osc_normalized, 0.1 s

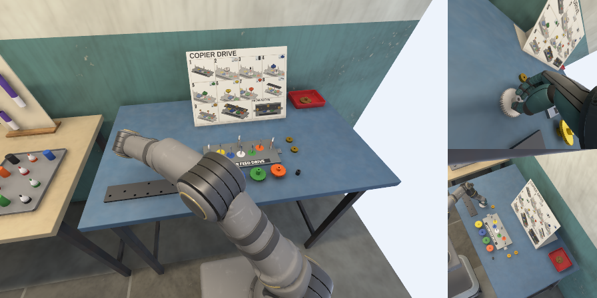R 506 259 24, 1 -5 -100, 71 -70 4, 15, tips 13 26 105, 20 54 105, 5 54 105. Base. Head -9 47. Camera 19 147 574, 68 -11 -73, -16 -99 0

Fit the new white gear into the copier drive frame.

[0.000, 0.000, 0.000, 0.000, 0.000, 0.000, 0.85, 0.000, 0.009, 0.000, 0.000, -0.011, 0.000, 0.000, -0.010, 0.000, 0.000, 0.000, 0.000, 0.000, 0.000]
